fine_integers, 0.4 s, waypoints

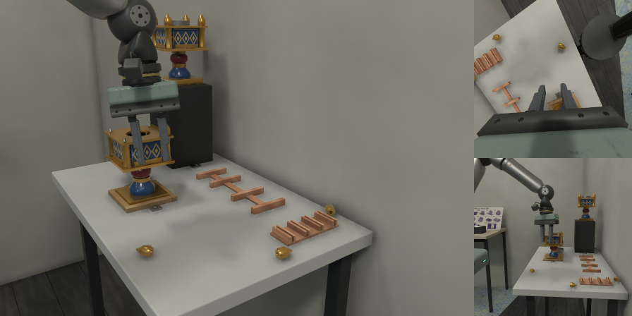R 497 43 134, 3 -17 -98, -92 38 -9, 30. Base. Camera 230 -583 357, 55 77 -32, 82 -57 1
49675,4298,13381,16863,-25516,2436,2999,0,0,0

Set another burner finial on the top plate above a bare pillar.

46968,735,9937,21855,-20874,3353,2999,-23,0,0
